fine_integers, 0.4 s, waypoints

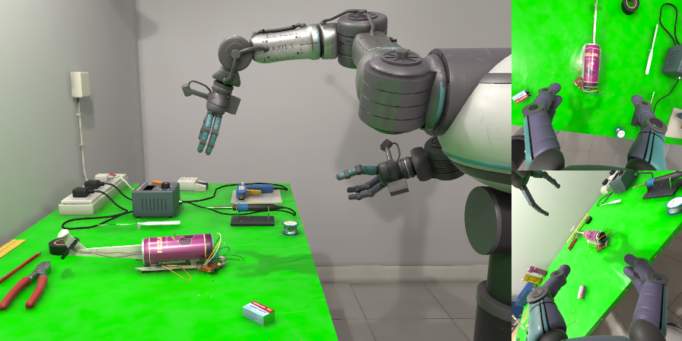R 225 200 174, 27 90 -34, 67 -43 -60, 58, tips 0 -35 96, 8 34 97, -8 34 97. L 270 463 247, 7 36 -93, 98 17 14, 76, tips 0 44 96, 8 -43 97, -8 -43 97. Camera -590 366 370, 98 0 -20, 0 -100 -1
22540,20020,17352,-19163,-5772,-7676,5796,0,-3500,9631,760,3426,9677,-760,3426,9677,27028,46326,24727,-18575,-22585,-4891,7592,0,4422,9610,760,-4300,9652,-760,-4300,9652

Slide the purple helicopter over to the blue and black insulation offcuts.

22539,19982,6736,-19167,-5771,-7670,5832,0,-3519,9628,760,3472,9662,-760,3471,9662,27082,46374,14187,-18577,-22582,-4884,7630,0,4430,9608,760,-4329,9644,-760,-4329,9644
